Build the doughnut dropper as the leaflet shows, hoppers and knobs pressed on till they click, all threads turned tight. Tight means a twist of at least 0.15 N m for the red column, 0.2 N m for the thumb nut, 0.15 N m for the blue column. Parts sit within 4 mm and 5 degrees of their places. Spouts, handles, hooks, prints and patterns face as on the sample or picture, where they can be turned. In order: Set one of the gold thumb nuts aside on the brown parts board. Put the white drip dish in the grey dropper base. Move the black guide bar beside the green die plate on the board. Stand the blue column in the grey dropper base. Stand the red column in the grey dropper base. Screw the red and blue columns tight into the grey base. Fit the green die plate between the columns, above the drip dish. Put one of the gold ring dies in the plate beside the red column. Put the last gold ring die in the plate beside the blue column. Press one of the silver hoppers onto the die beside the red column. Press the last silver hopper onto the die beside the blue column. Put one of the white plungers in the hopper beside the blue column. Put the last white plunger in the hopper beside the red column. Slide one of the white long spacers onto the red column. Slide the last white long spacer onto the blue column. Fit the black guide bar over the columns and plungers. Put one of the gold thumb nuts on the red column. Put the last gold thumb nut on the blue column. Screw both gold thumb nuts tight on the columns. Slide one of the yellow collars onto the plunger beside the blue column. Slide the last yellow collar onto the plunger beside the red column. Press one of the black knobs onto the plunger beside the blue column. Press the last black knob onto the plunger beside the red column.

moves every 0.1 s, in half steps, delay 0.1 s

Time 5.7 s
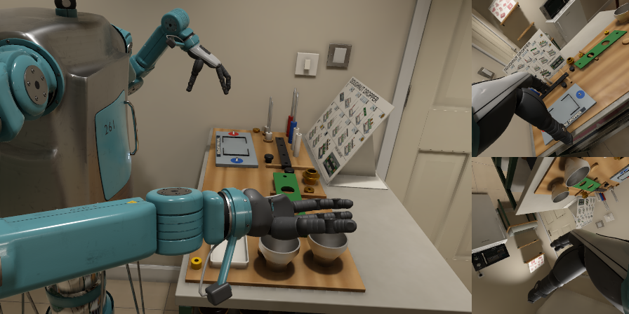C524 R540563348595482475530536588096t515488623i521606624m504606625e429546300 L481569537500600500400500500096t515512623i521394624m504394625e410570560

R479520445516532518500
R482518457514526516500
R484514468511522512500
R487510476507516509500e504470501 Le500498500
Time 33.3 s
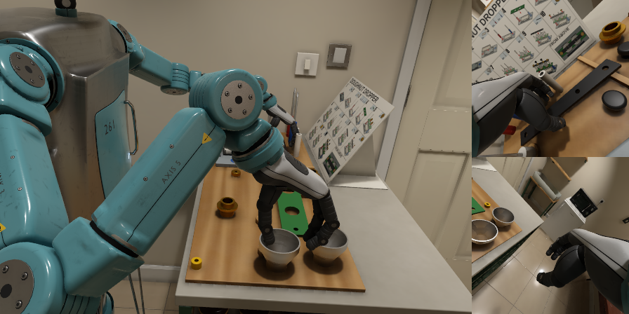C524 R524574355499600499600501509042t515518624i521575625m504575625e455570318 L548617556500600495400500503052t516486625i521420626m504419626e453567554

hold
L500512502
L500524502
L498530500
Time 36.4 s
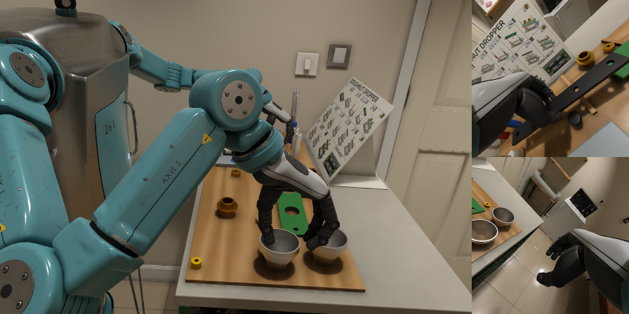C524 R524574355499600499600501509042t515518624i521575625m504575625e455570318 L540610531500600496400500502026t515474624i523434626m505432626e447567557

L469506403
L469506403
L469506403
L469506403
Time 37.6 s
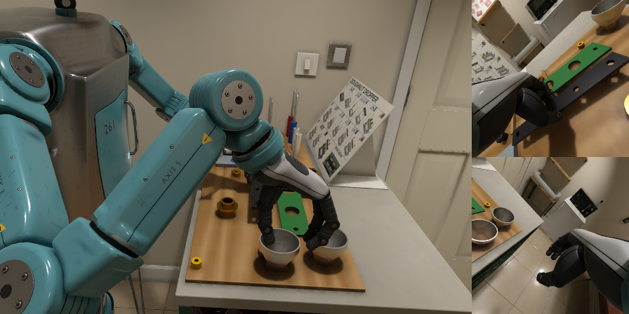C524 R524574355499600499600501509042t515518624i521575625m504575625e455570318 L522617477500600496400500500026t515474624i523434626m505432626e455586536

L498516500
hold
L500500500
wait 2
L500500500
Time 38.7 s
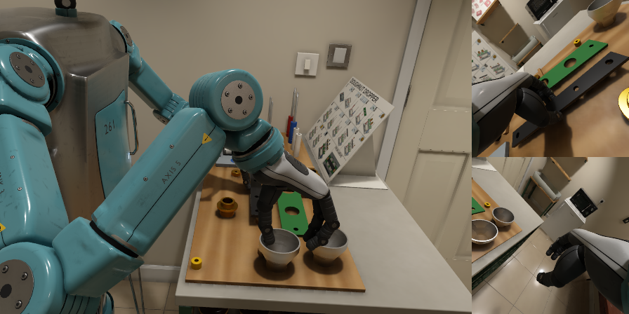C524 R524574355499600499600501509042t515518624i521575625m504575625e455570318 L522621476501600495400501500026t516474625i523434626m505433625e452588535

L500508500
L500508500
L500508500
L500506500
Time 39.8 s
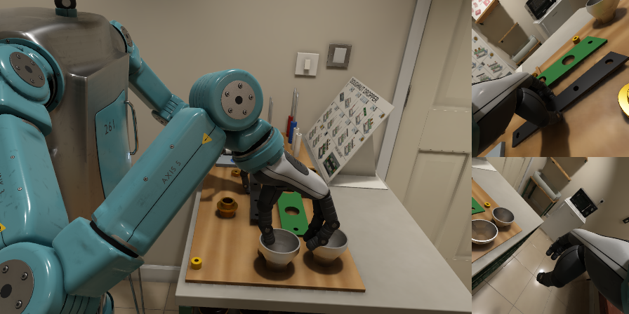C524 R524574355499600499600501509042t515518624i521575625m504575625e455570318 L522624476501600495400501500026t516474625i523434626m505433625e452588535

Lt500501500i500499500m500499500
Lt500501500i501498500m500498500
Lt500501500i500498500m500497500
L500498500t500502500i500498500m500497500
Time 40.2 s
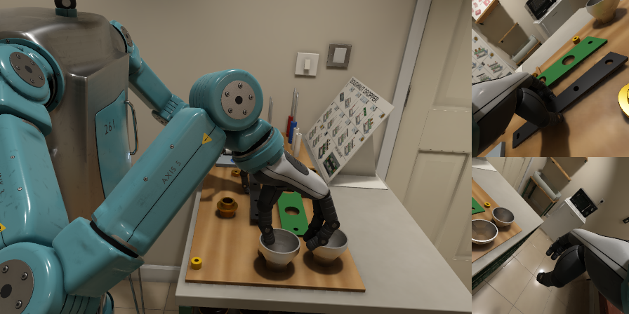C524 R524574355499600499600501509042t515518624i521575625m504575625e455570318 L522623476501600495400501500031t516477625i523431626m505431626e452588535

L500494500t500508499i500493499m500492499
L500488500t499507499i499493499m500494499
L500480502t499505500m499496500
L500478502t499501500
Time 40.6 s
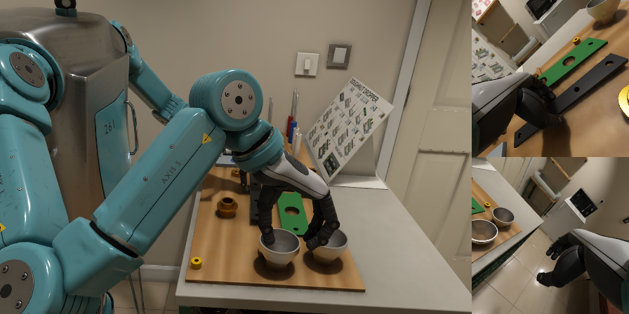C524 R524574355499600499600501509042t515518624i521575625m504575625e455570318 L522622476501600495400501500044t516483624i522425625m505424625e452588535

L500484500
hold
hold
hold
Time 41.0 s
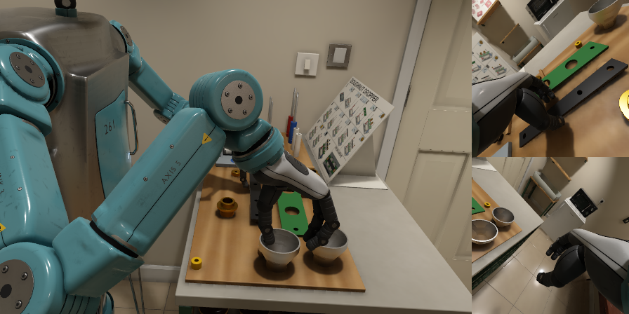C524 R524574355499600499600501509042t515518624i521575625m504575625e455570318 L522619476501600495400501500045t515483624i522424625m504424626e453587535

L498490500t500497500m500501500
L500474500t500493499i499503500m500503499
L512452502t500499500i500501500m500501500
L524434503
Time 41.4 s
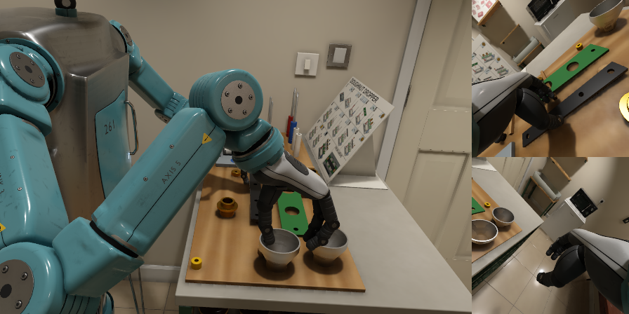C524 R524574355499600499600501509042t515518624i521575625m504575625e455570318 L523613476501600495400501500039t515479624i521425625m504426625e455586535

L543426508502502500500e551466495
L559426510502504500500
L569426511502504500500
L569426511
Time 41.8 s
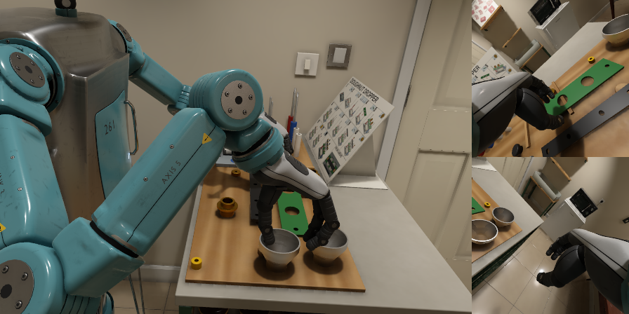C524 R524574355499600499600501509042t515518624i521575625m504575625e455570318 L532599478501600496400501502042t515482624i522425625m504425625e464580534

L569424511502504500500
L569424513
L569426511502504498500
L567426511
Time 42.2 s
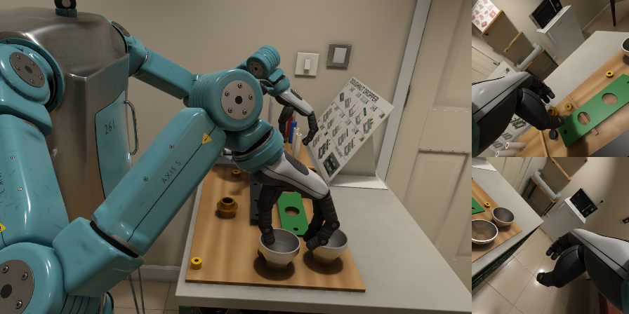C524 R524574355499600499600501509042t515518624i521575625m504575625e455570318 L547583481500600498400500504042t515482624i522425625m504425625e476570529

L567426511502504498500
L567426511
L563432511502502500500
L555440510502502498500
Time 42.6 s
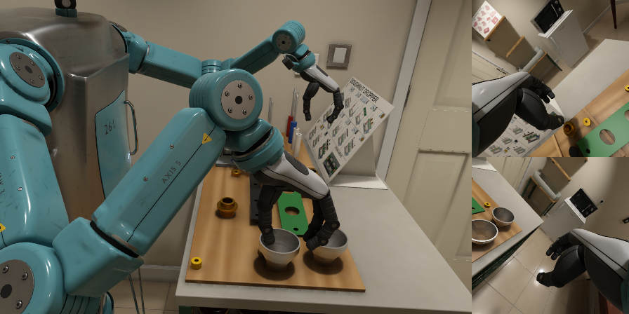C524 R524574355499600499600501509042t515518624i521575625m504575625e455570318 L562567483500600499400500507042t515482624i522425625m504425626e486558523

L539458507
L524474505500502498500
L510488501
hold
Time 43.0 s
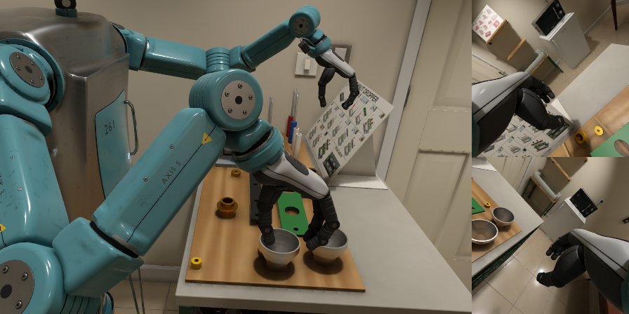C524 R524574355499600499600501509042t515518624i521575625m504575625e455570318 L569559485500600500400500508042t515482624i522425625m504425625e490548518

hold
hold
B500501501
B501507508
B503519521
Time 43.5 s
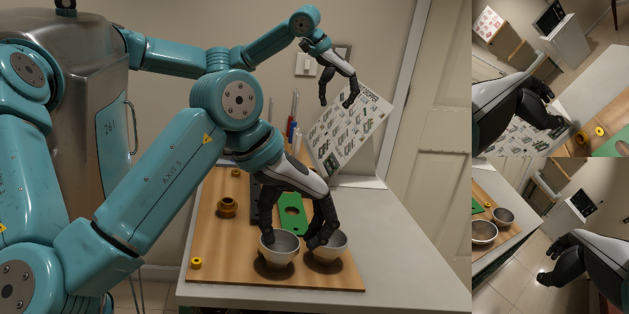C524 R525574356500600499600501510042t515518624i521575625m504575625e456570320 L569559487501600500400501507042t515482624i522425625m504425625e490548520

R501498506500500500500 B506533535
B507545547
B507554556
B507558560
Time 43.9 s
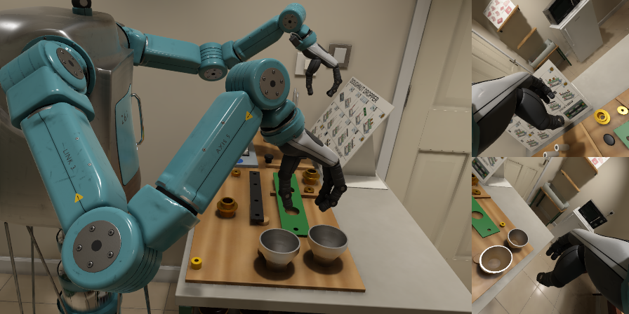C524 R537574392499600499597501523042t515518624i521575625m504575625e474570346 L563559527501600500400501494042t515482624i522425625m504425625e480548549

B508558561
B507555559
B506549552
B505539542
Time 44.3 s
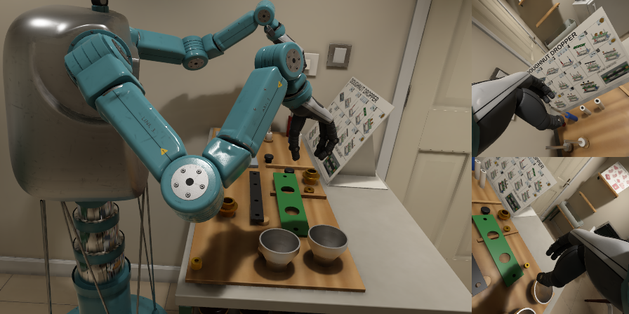C524 R545574442499600499591501540042t515518624i521575625m504575625e491570385 L545559579501600500403501476042t515482624i522425625m504425625e460548585

B504527529
B502513515
hold
hold
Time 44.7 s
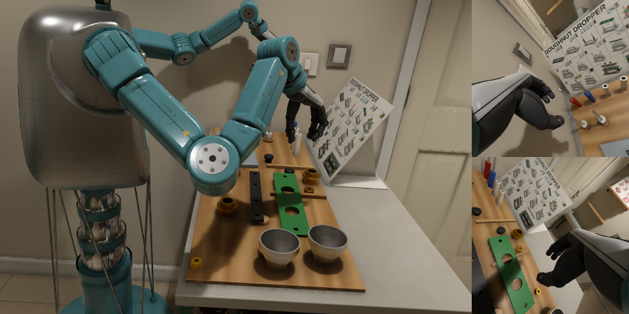C524 R545574458500600499589501546042t515518624i521575625m504575625e495570397 L538559595501600499405501470042t515482624i522425625m504425625e452548595

hold
hold
hold
hold
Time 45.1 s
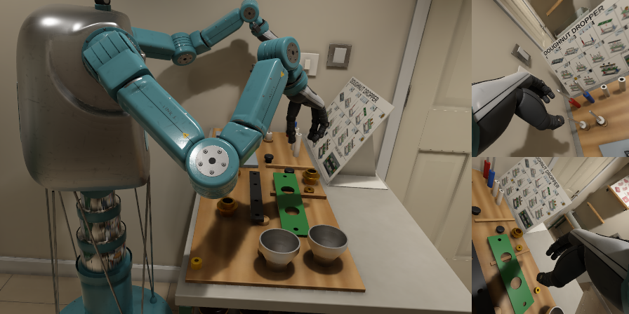C524 R545574456500600499589501546042t515518624i521575625m504575625e495570397 L538559594501600500404501470042t515482624i522425625m504425625e453548595

hold
hold
hold
R500498500 L500498500
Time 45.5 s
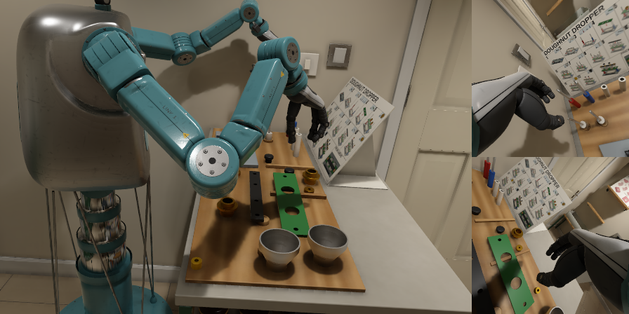C524 R545574456500600499589501546042t515518624i521575625m504575625e495570397 L538559594501600500404501470042t515482624i522425625m504425625e453548595

Re508504503 Le504504501
R500498500e514512504 L500498500e508510503
Re519516507 Le510514503
Re521518507 L500498500e512516504
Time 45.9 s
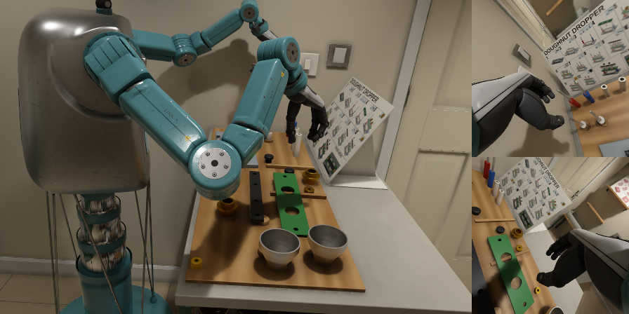C524 R545574456500600499589501545042t515518624i521575625m504575625e496572397 L538559594501600500404501470042t515482624i522425625m504425625e453549595

Re523518509 Le514516504
R500500500e523518509 Le512516504
Re519516509 L500500500e512514504
Re513512506 L500502500e508510501
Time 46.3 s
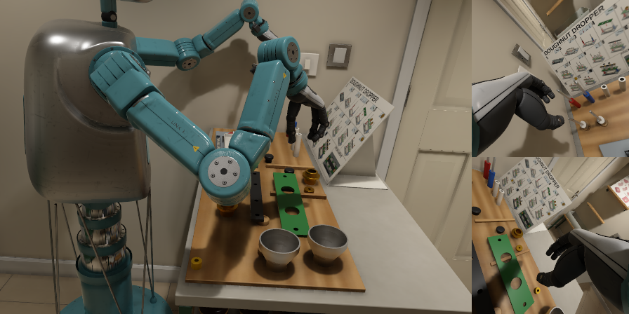C524 R545574456500600499589501546042t515518624i521575625m504575625e501576399 L538559594501600500404501470042t515482624i522425625m504425625e456552596

R500500500 Le504506501
hold
L500500500
hold
hold
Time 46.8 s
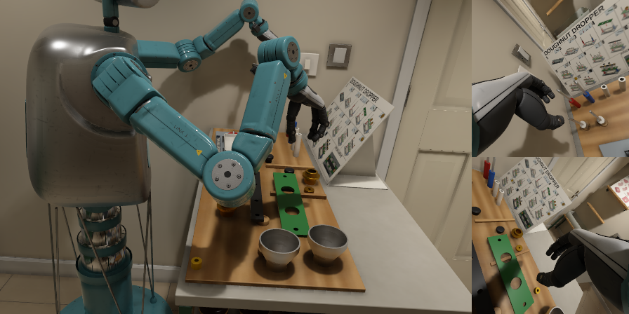C524 R545574456500600499589501546042t515518624i521575625m504575625e502577400 L538559593501600500404501470042t515482624i522425625m504425625e457554596

L506502497504502501500
L513504492508506501500
L524506485516514502500
L535510477522520503500
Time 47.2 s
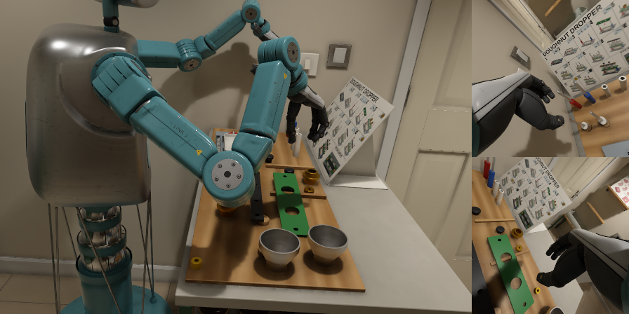C524 R545574456500600499589501546042t515518624i521575625m504575625e502577400 L541560592500600506403502475042t515482624i522425625m504425626e459553594

L542512473526522502500
L546512470528524502500
L546512470530524502500
L546510472530524502500
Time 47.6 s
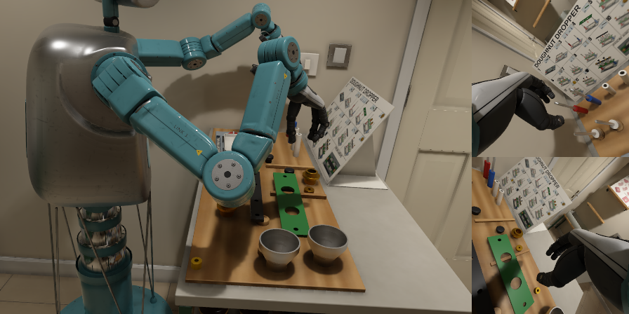C524 R545574456500600499589501546042t515518624i521575625m504575625e502577400 L549562587500597524400503491042t515482624i522425625m504425626e463550589

L544512472528524502500
L542516473528524502500
L535524477524520501500
L526532483518514500500
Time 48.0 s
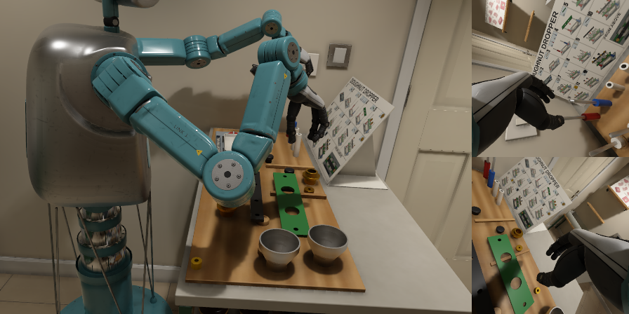C524 R545574456500600499589501546042t515518624i521575625m504575625e502577400 L559565582504590543400501509042t515482624i522425625m504425626e467547580

L513536492
L505534497502504500500
L502518500
L500506500
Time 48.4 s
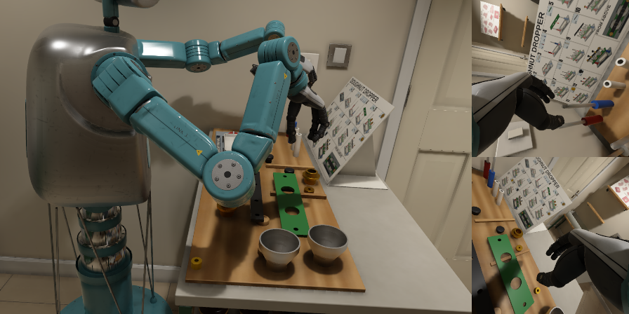C524 R545574456500600499589501546042t515518624i521575625m504575625e502577400 L561571581506587548401499514042t515482624i522425625m504425626e469550578

hold
hold
hold
L500510500500498500500
L500524498
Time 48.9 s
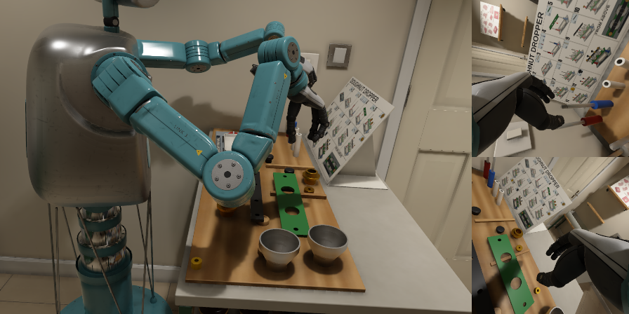C524 R545574456500600499589501546042t515518624i521575625m504575625e502577400 L561572581506587548401500513042t515482624i522425625m504425626e468551578

L500544498
L500562500
L500576500
L500580500
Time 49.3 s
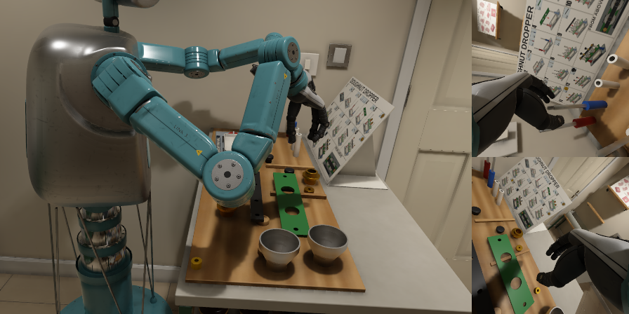C524 R545574456500600499589501546042t515518624i521575625m504575625e502577400 L561582581506587548401500513042t515482624i522425625m504425626e468556578

L500580500
L500580500
L500576502
L500570500
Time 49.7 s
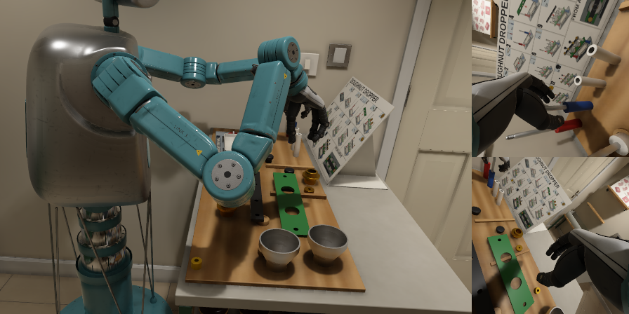C524 R545574456500600499589501546042t515518624i521575625m504575625e502577400 L561602581506587548401499513042t515482624i522425625m504425626e465567578

L500552500
L500532500
L500514500e497502506
Le499496506
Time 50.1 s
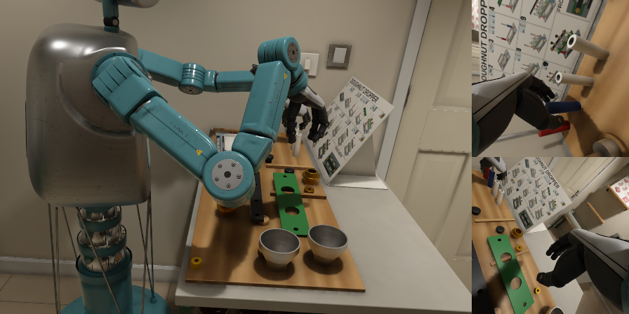C524 R545574456500600499589501546042t515518624i521575625m504575625e502577400 L561609581506587548401500513042t515482624i522425625m504425626e464570577

hold
hold
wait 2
Lt500495500i500504500m500505500
hold
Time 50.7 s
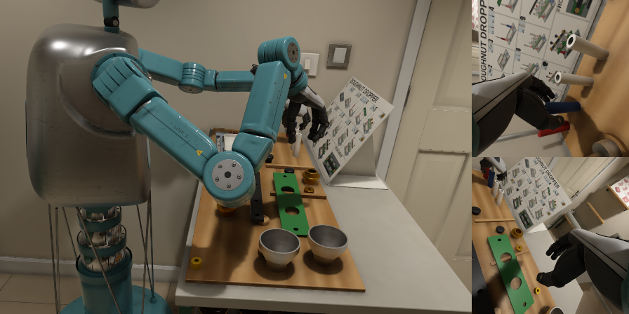C524 R545574456500600499589501546042t515518624i521575625m504575625e503577400 L561609581506587548401500513041t515481624i522425625m504426626e465570577

Lm500506500
Lt500496500i500504500m500506500
Lt500496500i500504500m500506500
Lt500496500m500506500
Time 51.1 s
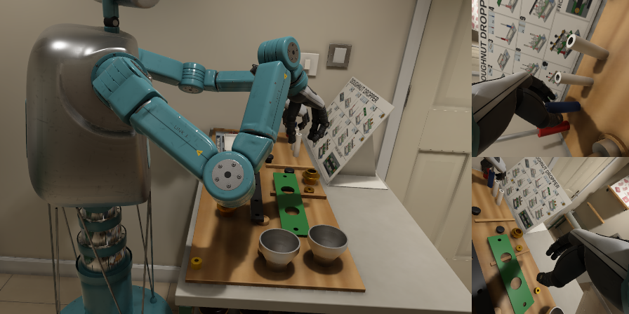C524 R545574456500600499589501546042t515518624i521575625m504575625e503577400 L561609581506587548401500513030t515476624i522430625m504432626e465570577

Lt500496500i500504500m500506500
Lt500496500i500504501m500506500
Lt500495500m500506500
Lt500501500i500505500m500500499
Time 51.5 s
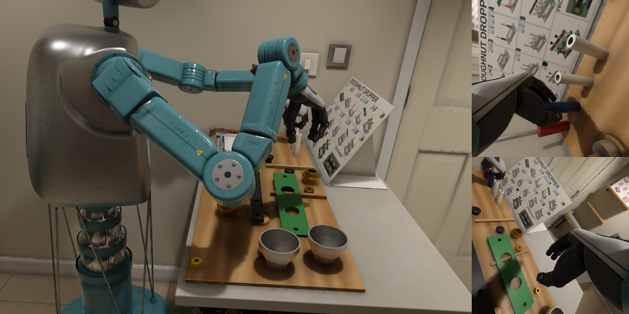C524 R545574456500600499589501546042t515518624i521575625m504575625e503577400 L561609581506587548401500513022t515473625i522434626m504438626e465570577

Lt500501500i500507500
Li500507500
Lt500492498i499503499m500504499
Lt501482495i499507496m500507498
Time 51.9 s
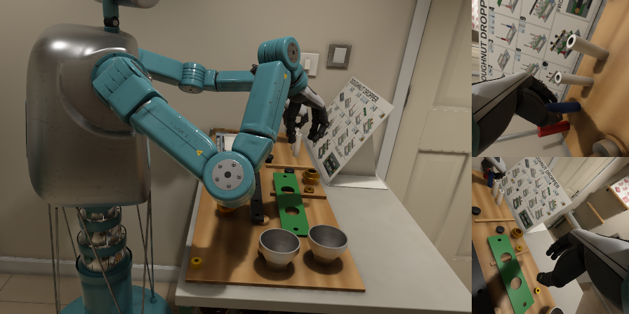C524 R545574456500600499589501546042t515518624i521575625m504575625e503577400 L562609581506587548401500513021t515475625i522439627m504438625e465570577

Lt502481495i499508496
Lt502481495i499510496m501507498
L500494500t502480494i499512496m501507497
L500482500m501508497
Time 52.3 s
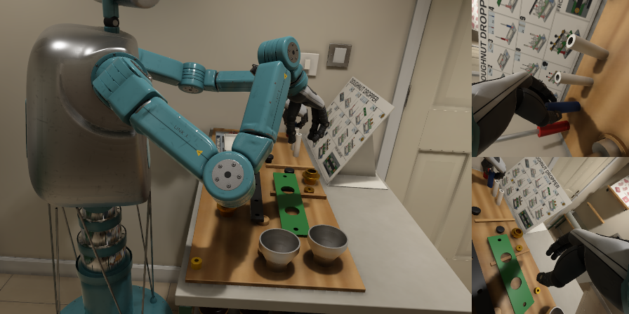C524 R545574456500600499589501546042t515518624i521575625m504575625e503577400 L561609581506587548401500513018t515471624i521438625m504439626e465570577

L493466493500502498500t501480494
L481450479500508498500t501479494i500513496
L463452461498516500500t501478492i500514495m500509496
L443470442500524502500t502475491i499515494
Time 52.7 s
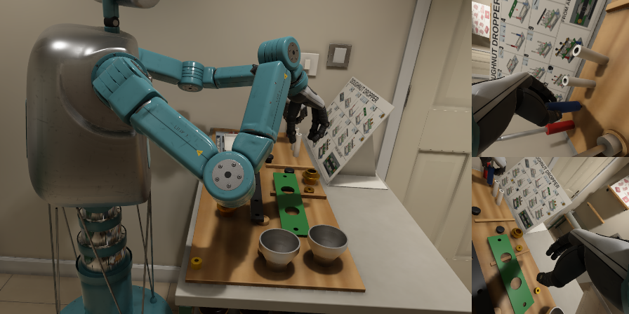C524 R545574456500600499589501546042t515518624i521575625m504575625e503577400 L559601578509587548402501517018t516471624i521438625m504439625e463569580

L429488428500528502500t502474491i499516494m500510496
L426492423500530500500
L426492423500530500500
L425492425500530502500e477514523
